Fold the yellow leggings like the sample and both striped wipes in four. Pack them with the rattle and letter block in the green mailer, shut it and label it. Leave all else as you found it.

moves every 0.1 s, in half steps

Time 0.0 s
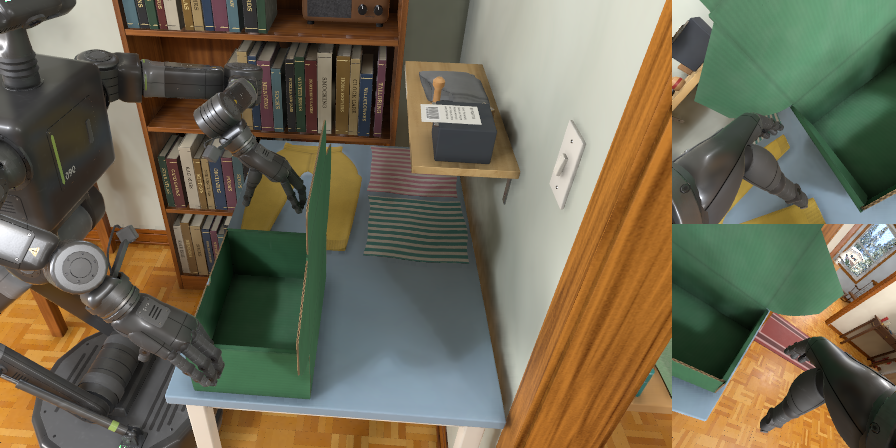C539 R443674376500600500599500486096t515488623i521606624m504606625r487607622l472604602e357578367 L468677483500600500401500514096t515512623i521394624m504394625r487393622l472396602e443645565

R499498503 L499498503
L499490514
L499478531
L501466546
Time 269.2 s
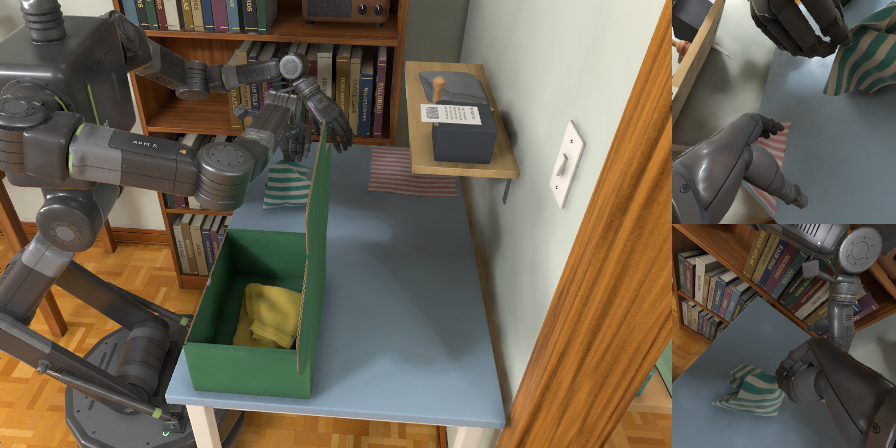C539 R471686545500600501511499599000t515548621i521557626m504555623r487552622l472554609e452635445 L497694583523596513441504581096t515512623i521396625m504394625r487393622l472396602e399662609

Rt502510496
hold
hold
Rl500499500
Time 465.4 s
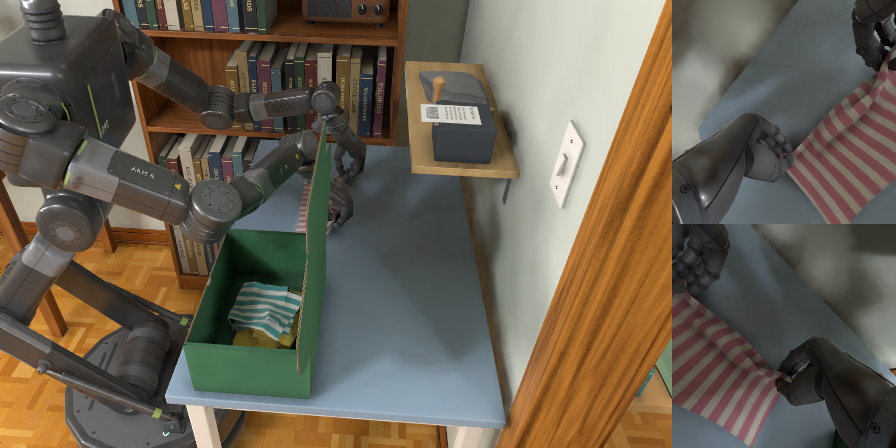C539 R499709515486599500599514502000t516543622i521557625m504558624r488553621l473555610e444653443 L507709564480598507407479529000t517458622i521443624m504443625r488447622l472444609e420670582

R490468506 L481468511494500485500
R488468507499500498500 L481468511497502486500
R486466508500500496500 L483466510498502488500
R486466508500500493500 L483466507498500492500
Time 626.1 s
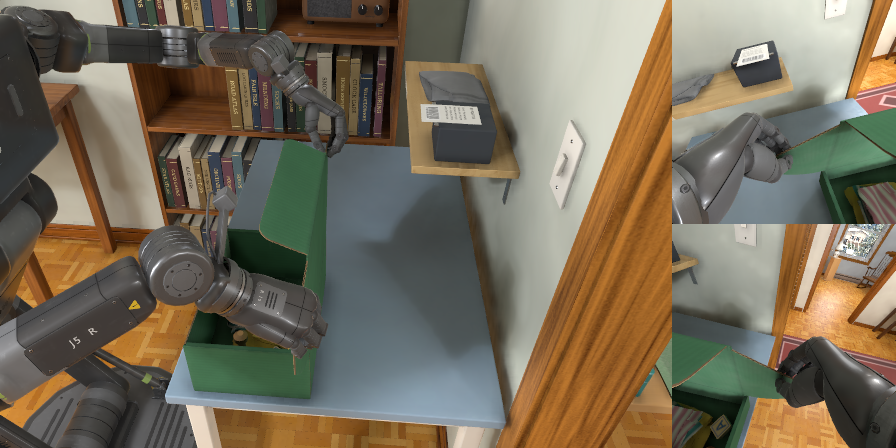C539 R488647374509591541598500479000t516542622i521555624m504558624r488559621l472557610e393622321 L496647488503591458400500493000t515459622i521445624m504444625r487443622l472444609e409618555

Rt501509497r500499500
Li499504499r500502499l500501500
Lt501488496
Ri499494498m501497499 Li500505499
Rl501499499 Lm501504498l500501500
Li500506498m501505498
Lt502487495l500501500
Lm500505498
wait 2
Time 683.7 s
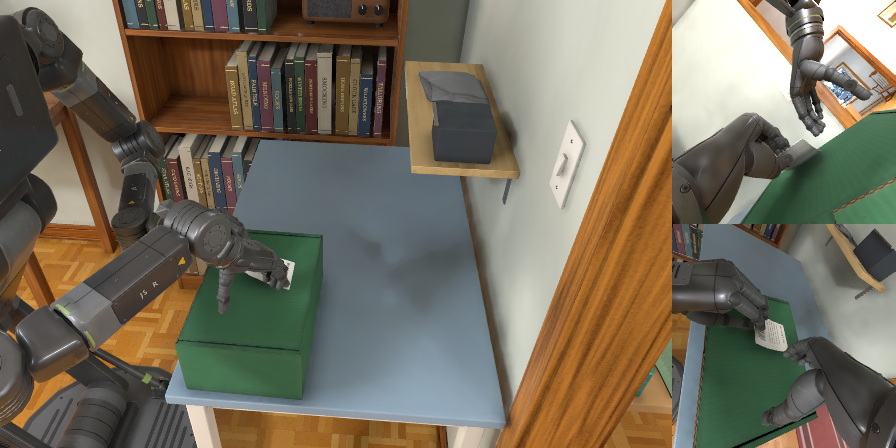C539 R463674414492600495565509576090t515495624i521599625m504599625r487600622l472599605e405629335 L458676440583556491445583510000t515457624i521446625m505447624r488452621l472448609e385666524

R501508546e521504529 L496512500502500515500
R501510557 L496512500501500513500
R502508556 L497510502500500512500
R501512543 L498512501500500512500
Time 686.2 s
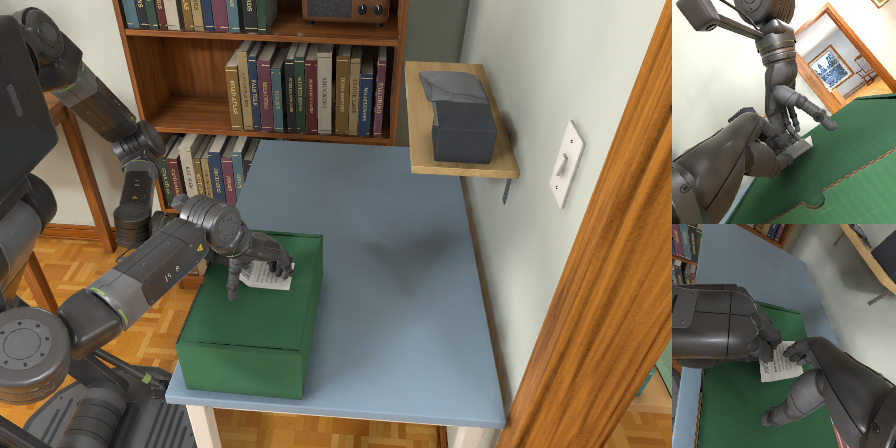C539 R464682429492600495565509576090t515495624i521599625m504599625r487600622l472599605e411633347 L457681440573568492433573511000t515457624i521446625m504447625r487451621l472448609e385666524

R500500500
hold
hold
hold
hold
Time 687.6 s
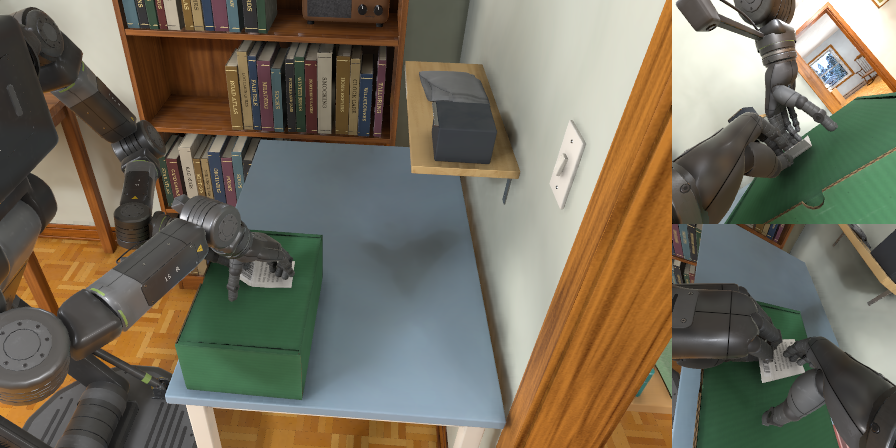C539 R464682429493600495565509576090t515495624i521599625m504599625r487600622l472599605e410634347 L457682440573568492433573511000t515458624i521445625m504446625r487452620l472448609e386666524

Lt500502500i500498500m500498500r500498500l500497500
Lt500502500i500497500m500497500r500497500l500496500
Lt500507500i500494500m500494500r499493500l500494500
Lt500509499i500494500r500491500l500494500
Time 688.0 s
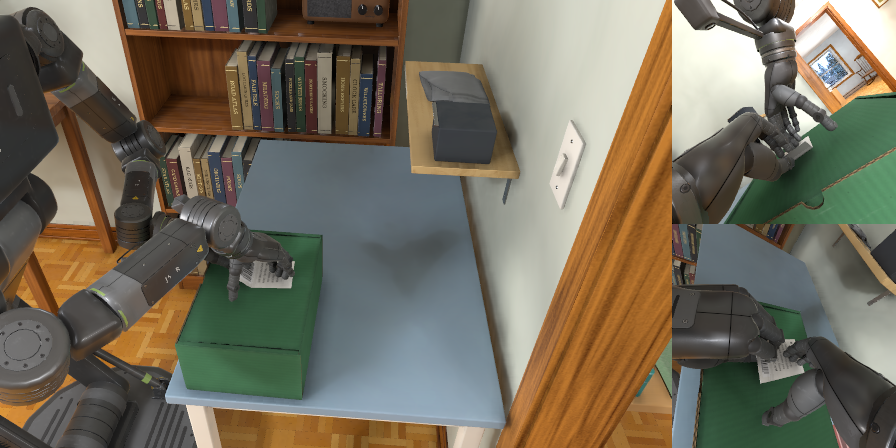C539 R464682429493600495565509576090t515495624i521599625m504599626r487600622l472599605e410634347 L457682440573568492433573511009t515464625i521441625m504441625r487446621l472443609e386666524

Lt500509499i500497500r500491501l500493500
Lt499506499i500499500m500498501r501494501l500494500
Rm499501500 L496496500
L496494500t499504500
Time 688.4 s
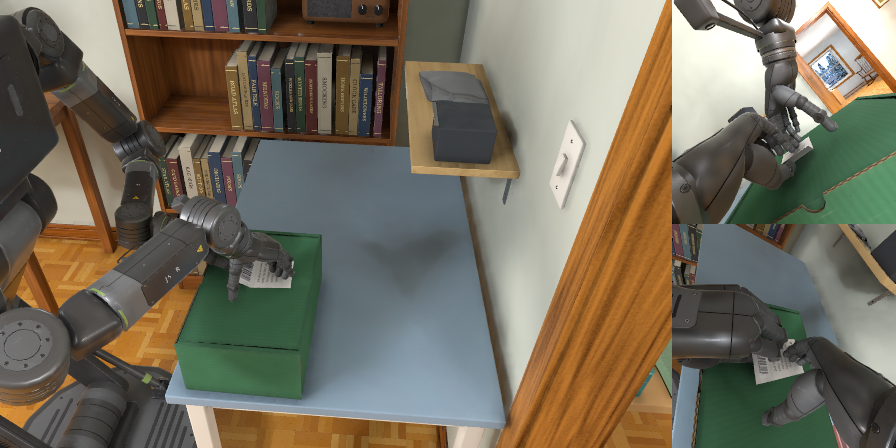C539 R464682429493600495565509576089t515495624i521599625m505599625r487600622l472599605e410634347 L457682440573568492433573511016t515470623i521439625m504438625r488438621l472436609e386666524

R499500498 L494490501
L489484501
L483478503t499500501
Rm499501500 L474474503t499498501
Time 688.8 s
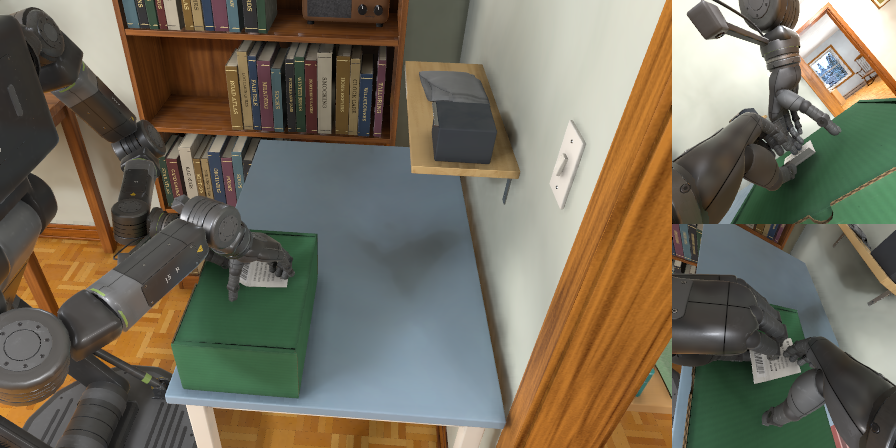C539 R464682429493600495565509576089t515495624i521599625m504599625r487600622l472599605e410634347 L455679440573568492433573511019t515472624i521439625m504438625r488438621l472436609e385666524

L469472506t500502500i500495500m500495500r500494500l500495500
L469476515t500510500i500489501m500489500r500489500l500489500
Rm499501500 L474480527t500514499i500488500m500489500r500489500l500489500
L479484535t500512499r500493500
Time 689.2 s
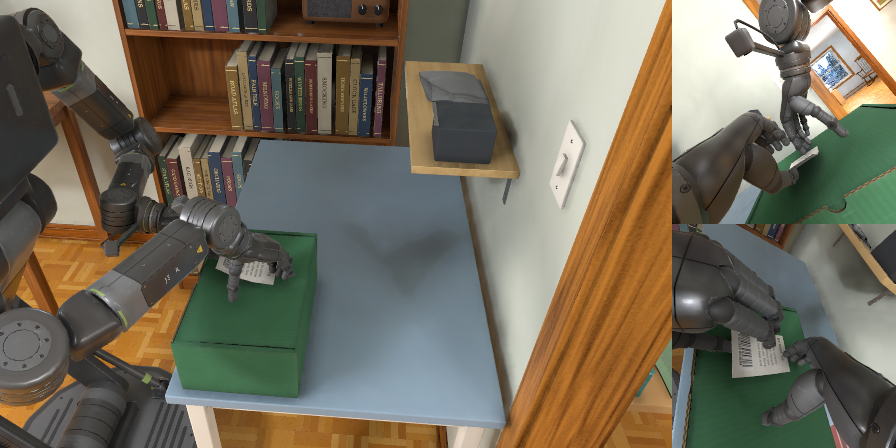C539 R464682429493600495565509576090t515495624i521599625m504600625r487600622l472599605e410634347 L450674443573568492433573511040t515482624i521427625m504427626r488427622l472425609e383666527

L482484538t500504500i500499500m500500499r500499500l501500500e492484539
L489478545498504504500t500506499i500496500m500496500r500496500l500496500e499472554
L496472553495508507500t500510499i500491500m500490500r500491500l500491500e502460568
L501468559494510510500t501516499i500486500m500485500r500485500l500485499e499450579
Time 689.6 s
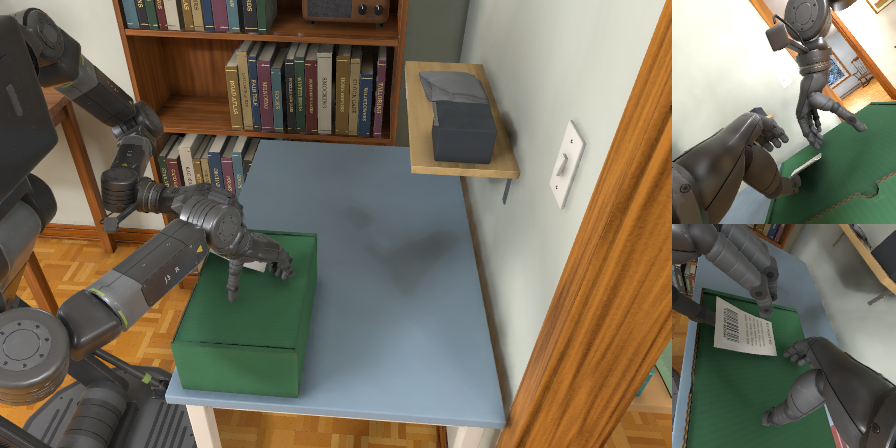C539 R464682429492600495565509576090t515495624i521599625m503600625r487600622l472599605e410634347 L448671451571570489431572511052t515489623i521422625m504423625r488422622l472420609e382661538

Rm501500500 L501468562494510510500t501520498i500484500m500483500r500483500l500485497e497442580
L500468560495512507500t501521498i500483500m500483500r500484500l500486496e495434579
L501468562495512507500t501521496i500484499m500483500r500484500l500487494e493426580
L505472566496512509500t502515496i500488499m500488500r500491500l500490495e490414579
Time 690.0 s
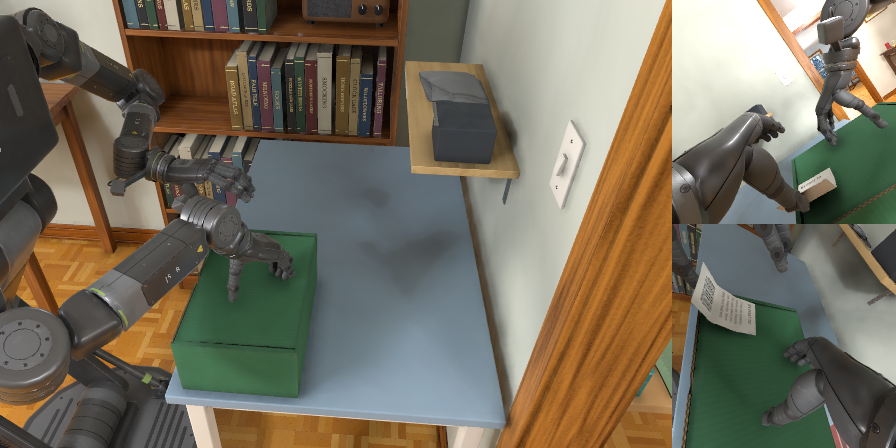C539 R464682429492600495565509575090t515495624i521599625m504599625r487600622l472599605e410634347 L448664465564574480428567515096t516518620i521398625m504398626r488398622l472399604e381648554

L510476570497512511500t501508497m500493500r500492500
L513480575497514511500t500502499l500499499
L511480576497514511500t499498501l499500500
L511480576497514511500t499495502
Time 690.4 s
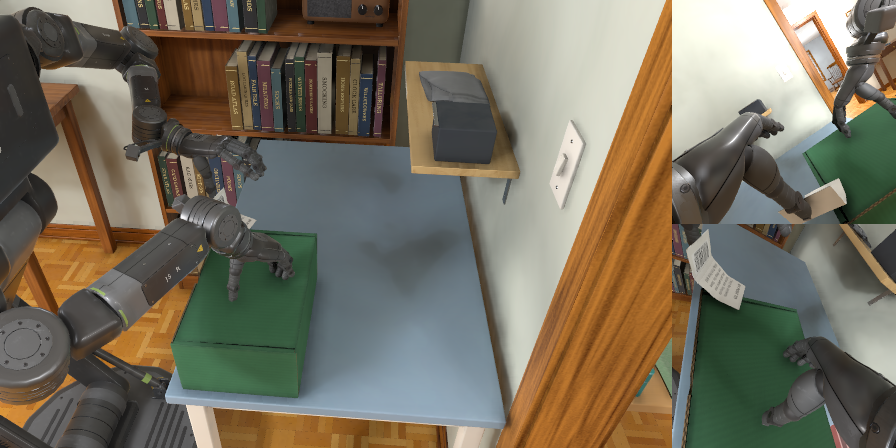C539 R464682429492600495565509575090t515495624i521599625m504599625r487600622l472599605e410634347 L450661479556578473424562520096t516522619i521396625m504394626r488393622l472396602e376627568

L510482570497514511500t500493502l500499500
L508488546t500493503l501501501
L504494519500504504500t500493502l501500500
Rm500500501 Lt498494502
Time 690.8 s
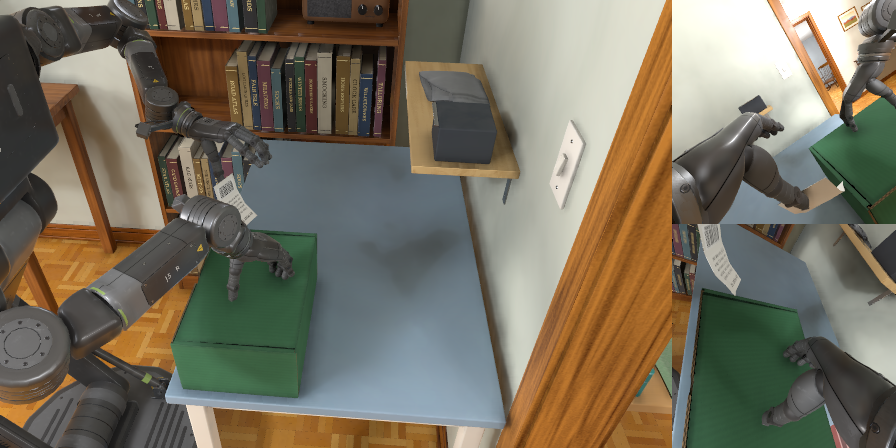C539 R464682429492600495565509575090t515495624i521599625m504599625r487600622l472599605e410634347 L452659488551580469423559524096t516513622i521396625m504394626r488393622l472396602e372612575

Lt501495501
hold
Lt503498500
Lt502499500
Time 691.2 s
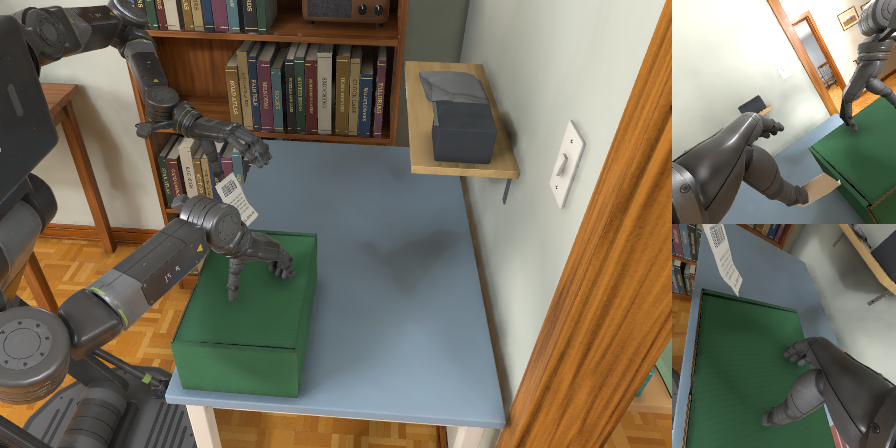C539 R464682429493600495565509576090t515495624i521599625m504599626r487600622l472599605e410634347 L452659487551580469423558524096t517509623i521396625m504394626r488393622l472396602e372612574

L500500496t502499500
L499500494
Rm500501499 Lt500499500
hold
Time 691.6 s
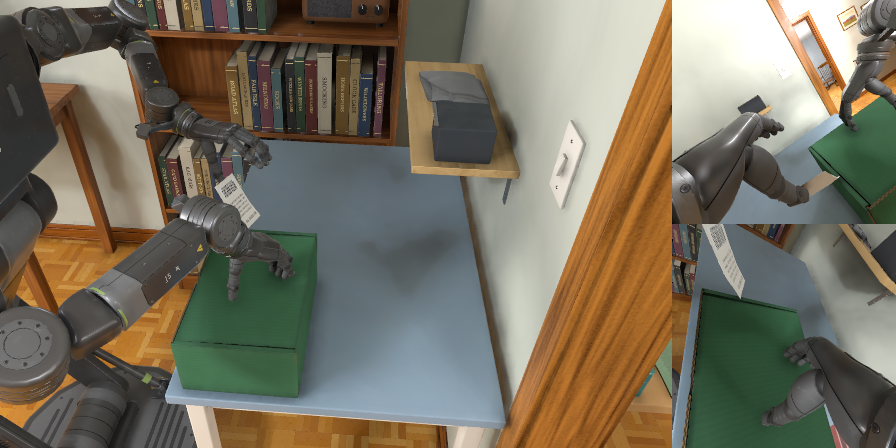C539 R464682429493600495565509576090t515495624i521599625m504599625r487600622l472599605e410634347 L452659487551580469423558524096t519508623i521396625m504394626r488393622l472396602e372613574

hold
Lt499500500
hold
Lt499500500
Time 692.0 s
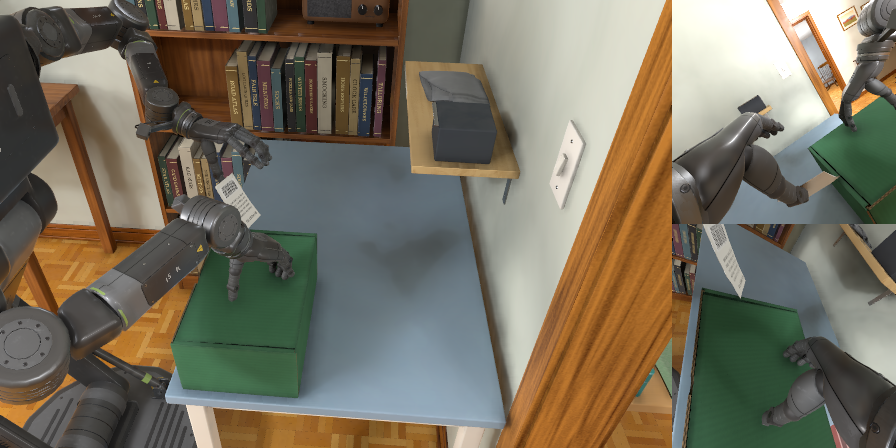C539 R464682429492600495565509576090t515495624i521599625m504600625r487600622l472599605e410634347 L452659487551580469423558524096t518507623i521396625m504394626r488393622l472396602e372613574

hold
Rm500500501 Lt499500500
hold
hold
Rm499500500 Lt499500500
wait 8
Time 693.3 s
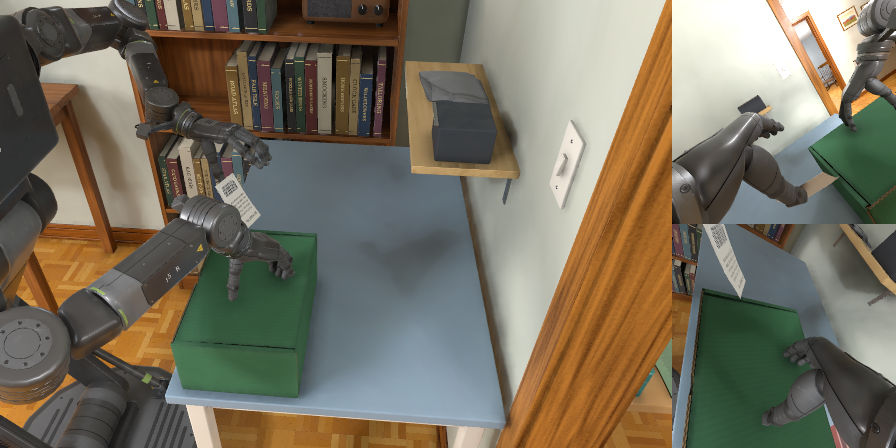C539 R464682429492600495565509576090t515495624i521599625m504599625r487600622l472599605e410634347 L452659487551580469423558524096t517508623i521396625m504394626r488393622l472396602e372613574

Rm501500500 Lt499499500
hold
Lt499500500
hold
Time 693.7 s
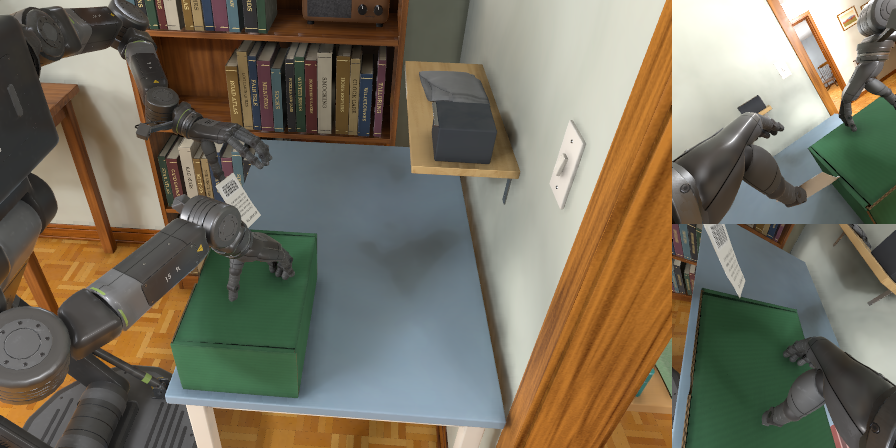C539 R464682429492600495565509576090t515495624i521599625m504599625r487600622l472599605e410634347 L452659487551580469423558524096t516507623i521396625m504394626r488393622l472396602e372613574

hold
hold
hold
Rm499500500
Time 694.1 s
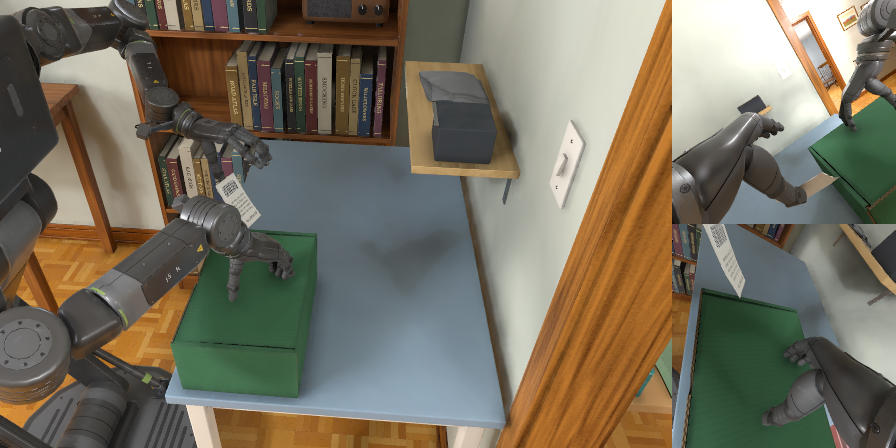C539 R464682429492600495565509576090t515495624i521599625m504599625r487600622l472599605e410634347 L452659487551580469423558524096t516507623i521396625m504394626r488393622l472396602e372613574

hold
hold
hold
hold
hold
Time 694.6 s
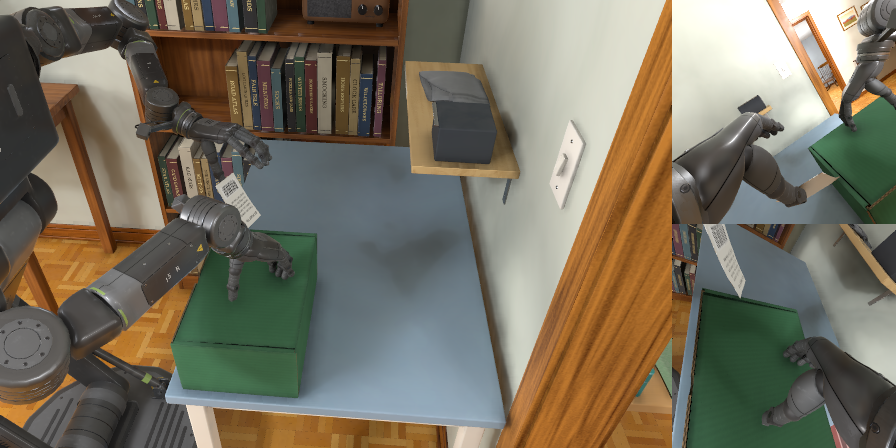C539 R464682429492600495565509576090t515495624i521599625m504599625r487600622l472599605e410634347 L452659487551580469423558524096t516507623i521396625m504394626r488393622l472396602e372613574

hold
hold
Lt501500500
hold
hold
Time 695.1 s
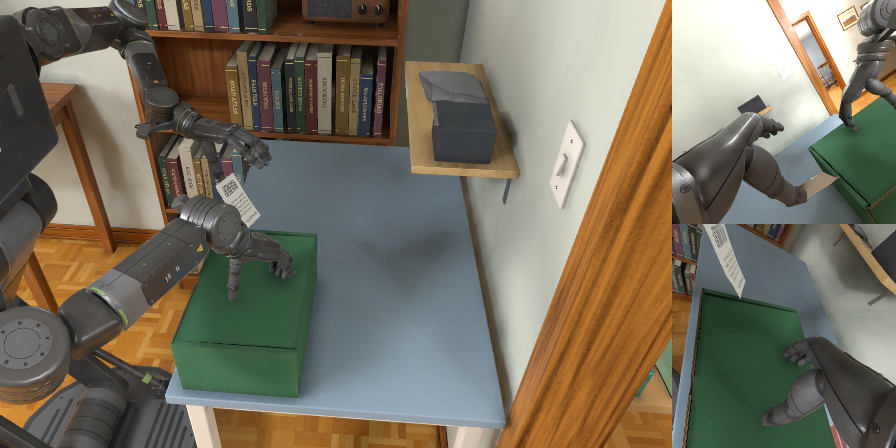C539 R464682429492600495565509576090t515495624i521599625m504599625r487600622l472599605e410634347 L452659487551580469423558524096t516507623i521396625m504394626r488393622l472396602e372613574

Rm501500500
hold
hold
Rm500500501
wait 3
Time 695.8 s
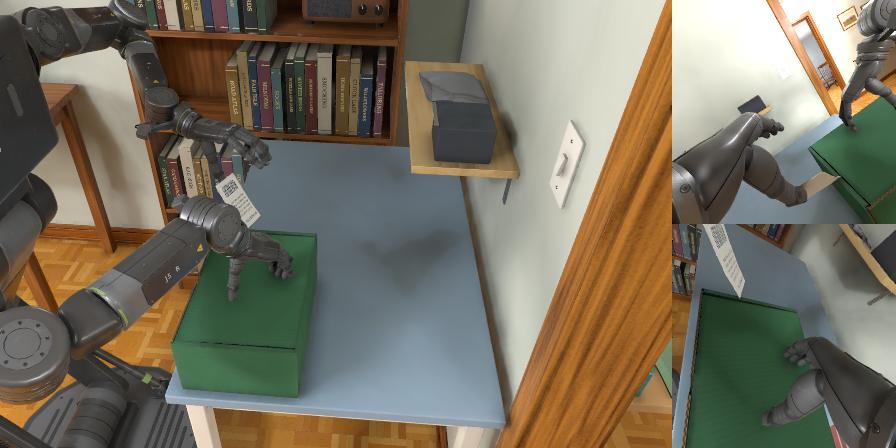C539 R464682429493600495565509576090t515495624i521599625m504599626r487600622l472599605e410634347 L452659487551580469423558524096t516507623i521396625m504394626r488393622l472396602e372613574

hold
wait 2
Rm500501499
hold
hold
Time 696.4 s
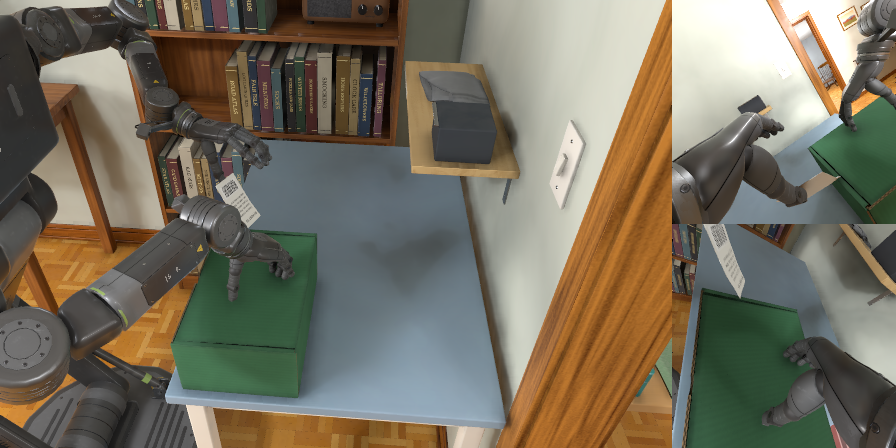C539 R464682429492600495565509576090t515495624i521599625m504600625r487600622l472599605e410634347 L452659487551580469423558524096t516507623i521396625m504394626r488393622l472396602e372613574

Lt499500500
hold
hold
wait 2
Rm500500501
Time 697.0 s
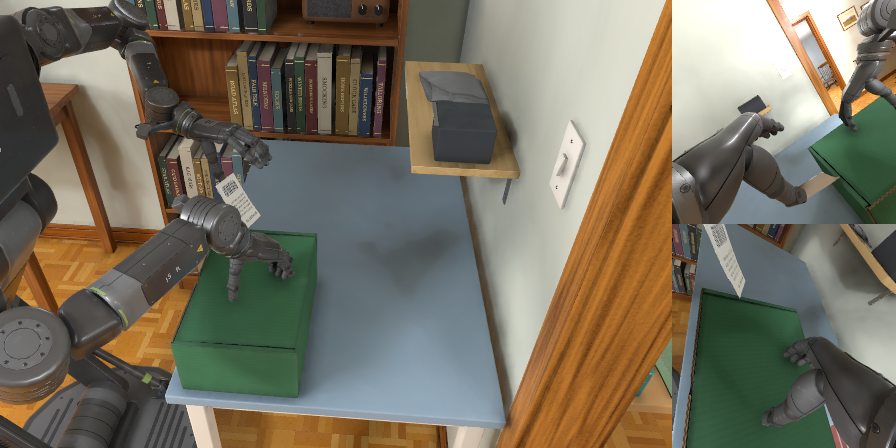C539 R464682429492600495565509576090t515495624i521599625m504600625r487600622l472599605e410634347 L452659487551580469423558524096t516507623i521396625m504394626r488393622l472396602e372613574

hold
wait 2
Lt501500500
hold
hold
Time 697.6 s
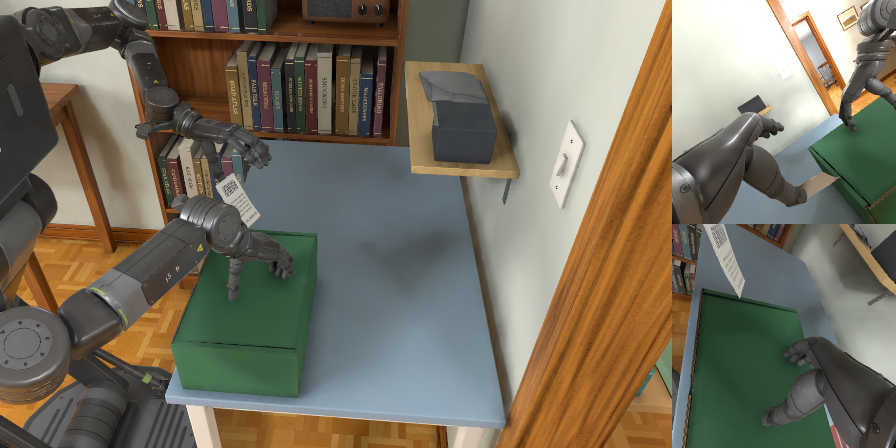C539 R464682429493600495565509576090t515495624i521599625m504599626r487600622l472599605e410634347 L452659487551580469423558524096t516507623i521396625m504394626r488393622l472396602e372613574

hold
hold
hold
hold
Rm500500499
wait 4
Rm499500501
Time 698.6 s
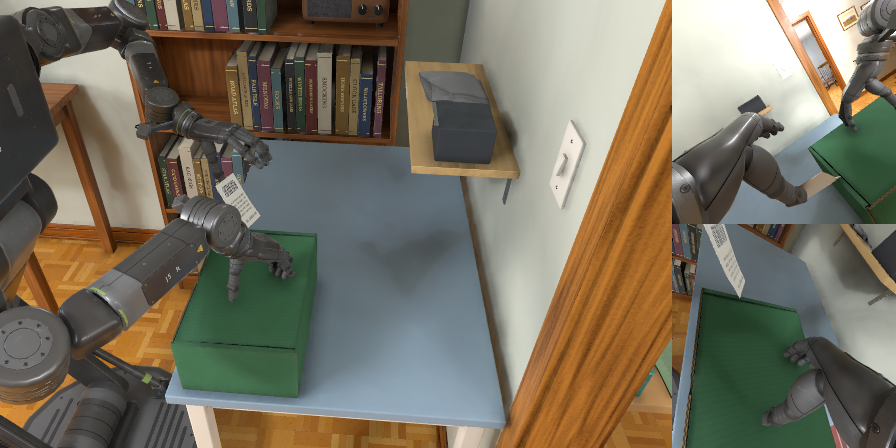C539 R464682429492600495565509576090t515495624i521599625m504600625r487600622l472599605e410634347 L452659487551580469423558524096t516507623i521396625m504394626r488393622l472396602e372613574

R499494498 L501492497501500497500t499494502i500505501m500505500r500506500l500504502
R498488497 L502484496500498496500t499495502i500511501m500511500r500512500l500509504
R499482494 L503476498500498496500t499496501i500510500m500511500l500510505
R499480494m501500500 L503472498498498497500t499500500i500506499m500511500r500511499l500510503
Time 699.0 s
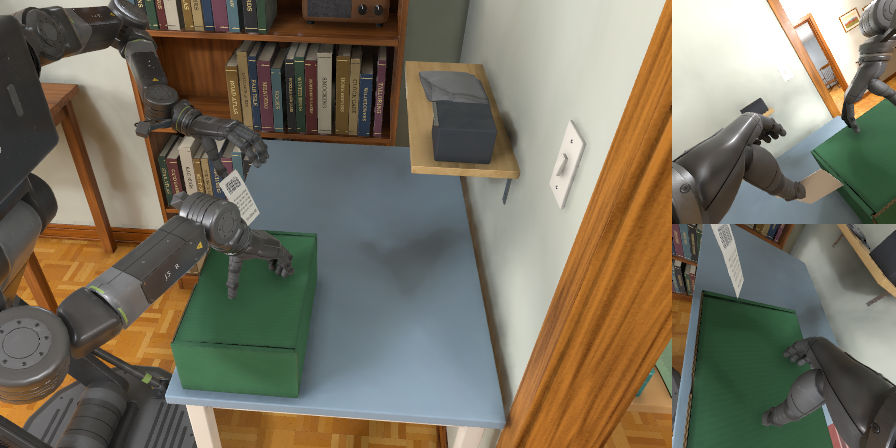C539 R464680429492600495565509576090t515495624i521599625m503600626r487600622l472599605e411633346 L452656487553579469424560523081t515502625i521408626m504405626r488404622l473408608e372613574

R498480485 L503472498499498494500t499502500i500507499m500511500r500511500l499512502
R500482468501498502500 L505474497499498494500t500502500i500510500m500512500r500512500l500511501
R504482451 L504478495499496494500i500510500m500512500r500512500l500512500
R503482445504498502500 L504484495499494489500t500501500i500511500m500512500r500512500l500510500
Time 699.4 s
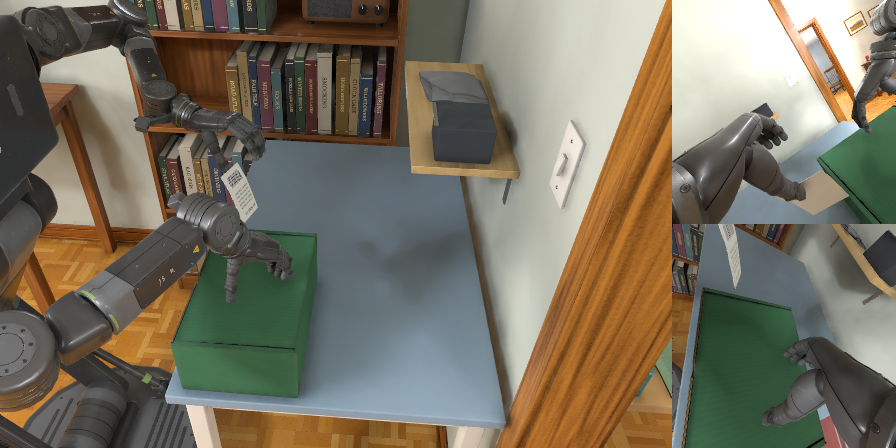C539 R464677424492600495564509576090t515495624i521599625m504600626r487600622l472599605e409631343 L454652487556577469425563521072t515504625i521417626m504418626r488418622l473421610e372612574

R503484445 L502490496499494487500i500511500m500513500r500512500l500510500
R502484448 L502494496499494487500i500512500m500513500r500512500l500510500
R502484448501500502500 L502494496499492487500t500501500i500513500m500512500r500512500l500505500
R502484448501498502500 L504494495498492485500t500496500i500500499m500498499r500503500l500499500
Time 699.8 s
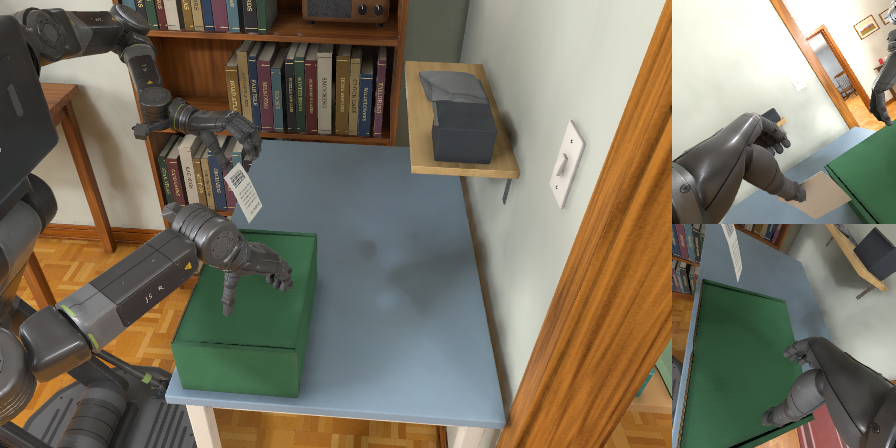C539 R465674412490599496564509577090t515495624i521599625m504600626r487600622l472599605e406629336 L455651486565570472431571517056t515506625i521434626m504435626r488435622l472433610e373616573

R503488457 L505494497500492484500t500489502i500500499m500496499
R502492476501500502500 L505494497501492486500t500483502i500501498m500497499e507520492
L503494498500494488500t501485502i500504499m500501499
L501496497499496494500t501489500i500505499m500503499r500501500l500502500
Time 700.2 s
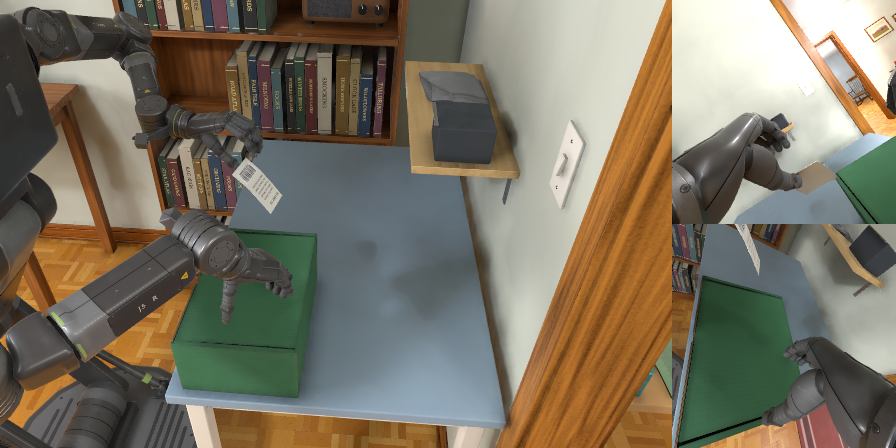C539 R466673408490599497563509577090t515495624i521599625m504600626r487600622l472599605e404627333 L456649486573564475437577514040t515488627i521435624m504432624r488433622l472430610e374620572

Lr500502500
L497498499t500497499m500502500
Lt500497499i500503500m500503500r500503500l500503500
Lt500484495i499517498m501517499r500507500l500507500
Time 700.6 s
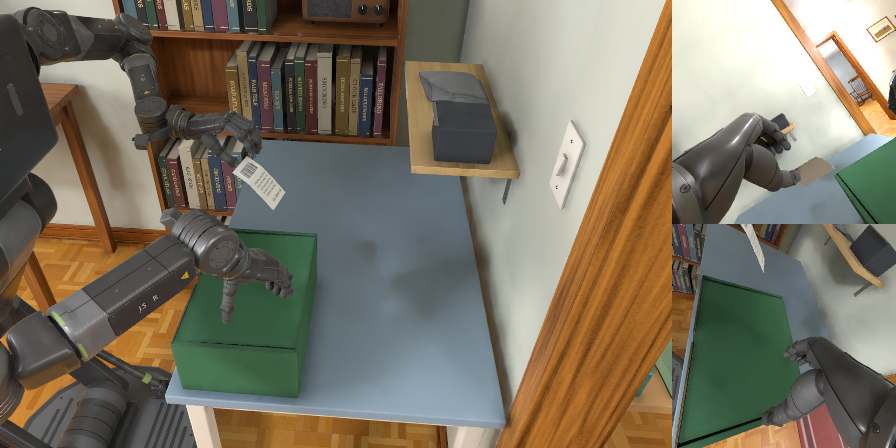C539 R466673408490599497563509577090t515495624i521599625m504600626r487600622l472599605e404627333 L456649486573564475437577513030t516482626i521439624m504436624r488436622l472434610e374621572

Lr500512500l500512500
Lt500488497i500513498m500514499r500515500l500515500
Lt500493498i500508499m500508499r500512500l501512499
Lt499499502i501485503m500490501r500490500l500497500
